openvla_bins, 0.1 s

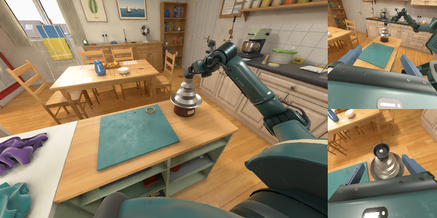R 168 -191 587, -21 0 98, 96 -17 20, 106. L -459 67 166, 69 -30 65, 68 57 -46, 110. Base. Head -22 38. Camera 512, 0 -79 -62

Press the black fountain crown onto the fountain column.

130 131 120 128 128 128 255 128 128 128 128 128 128 255 128 128 128 128 128
